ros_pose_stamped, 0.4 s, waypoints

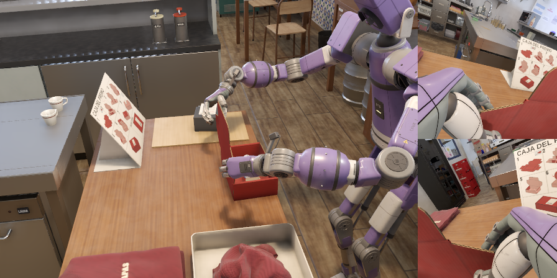R 577 -253 1007, 8 81 -58, 99 -10 -1, 29, tips 15 25 124, 21 69 125, 4 69 125, -12 70 121. L 609 66 1007, -9 -82 -57, -99 11 0, 29, tips 15 -25 125, 21 -69 126, 4 -69 125, -13 -69 121. Base. Camera 930 1112 1764, -19 -84 -52, -96 26 -6
right_pose: {position: {x: 0.5775, y: -0.2527, z: 1.0068}, orientation: {x: -0.660, y: -0.594, z: -0.340, w: 0.310}}
right_gripper: {position: 0.0293}
right_thumb: {thumb_x: 0.0150, thumb_y: 0.0247, thumb_z: 0.1240}
right_index: {index_x: 0.0209, index_y: 0.0687, index_z: 0.1252}
right_middle: {middle_x: 0.0040, middle_y: 0.0694, middle_z: 0.1254}
right_ring: {ring_x: -0.0123, ring_y: 0.0697, ring_z: 0.1215}
left_pose: {position: {x: 0.6092, y: 0.0657, z: 1.0069}, orientation: {x: 0.592, y: -0.660, z: 0.308, w: 0.346}}
left_gripper: {position: 0.0295}
left_thumb: {thumb_x: 0.0152, thumb_y: -0.0247, thumb_z: 0.1245}
left_index: {index_x: 0.0210, index_y: -0.0690, index_z: 0.1256}
left_middle: {middle_x: 0.0040, middle_y: -0.0692, middle_z: 0.1252}
left_ring: {ring_x: -0.0127, ring_y: -0.0690, ring_z: 0.1215}
base: {forward: 0.0000, left: 0.0000, turn_left: 0.000}

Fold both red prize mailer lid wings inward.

right_pose: {position: {x: 0.5777, y: -0.2518, z: 1.0066}, orientation: {x: -0.660, y: -0.594, z: -0.340, w: 0.309}}
right_gripper: {position: 0.0230}
right_thumb: {thumb_x: 0.0150, thumb_y: 0.0282, thumb_z: 0.1240}
right_index: {index_x: 0.0209, index_y: 0.0652, index_z: 0.1252}
right_middle: {middle_x: 0.0039, middle_y: 0.0649, middle_z: 0.1254}
right_ring: {ring_x: -0.0122, ring_y: 0.0652, ring_z: 0.1214}
left_pose: {position: {x: 0.6087, y: 0.0647, z: 1.0057}, orientation: {x: 0.592, y: -0.660, z: 0.308, w: 0.345}}
left_gripper: {position: 0.0213}
left_thumb: {thumb_x: 0.0152, thumb_y: -0.0291, thumb_z: 0.1245}
left_index: {index_x: 0.0210, index_y: -0.0635, index_z: 0.1256}
left_middle: {middle_x: 0.0040, middle_y: -0.0647, middle_z: 0.1252}
left_ring: {ring_x: -0.0127, ring_y: -0.0645, ring_z: 0.1215}
